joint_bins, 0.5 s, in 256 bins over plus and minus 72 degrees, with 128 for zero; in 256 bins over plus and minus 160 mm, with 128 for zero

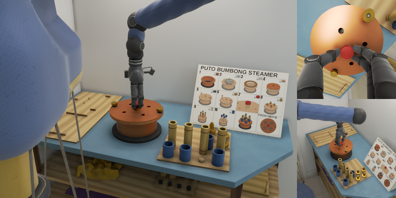R joints 86 49 -117 118 -65 -16 -38, 588 -278 146, 0 -1 -100, -97 -23 0, 32, tips 0 -28 176, 15 27 177, -15 26 178. Torso joints 908. Base. Camera -616 -450 696, 91 9 -40, 10 -100 0

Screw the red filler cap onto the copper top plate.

124 130 134 128 124 127 218 29 128 128 128 128 128 128 128 128 128 127 128 128 128
